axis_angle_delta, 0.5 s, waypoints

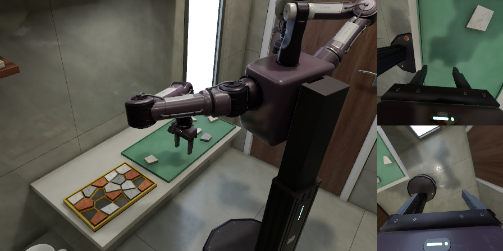R 355 -365 313, 0 0 -100, 0 -100 0, 110. L 307 252 58, 0 0 -100, 97 25 0, 64. Base. Camera -572 862 908, 67 -48 -56, -56 -82 3

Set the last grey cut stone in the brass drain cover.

right position: 0.0 -0.1 0.0; rotation: 0.65 -0.76 0.03 0.1
left position: 3.5 -10.9 -0.2; rotation: -0.01 0.01 -1.00 41.6
base: 0.0 0.0 0.0
